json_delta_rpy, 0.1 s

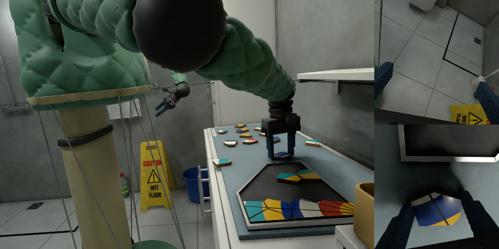R 665 -143 33, -1 0 -100, -93 -37 1, 61. L 64 433 122, -82 -14 -55, -29 94 20, 110. Camera 515 -878 305, -20 96 -20, 98 18 -11

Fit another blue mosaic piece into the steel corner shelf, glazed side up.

{"right": {"position": {"x": 0.1, "y": -0.1, "z": 6.7}, "grip": 0.47}}
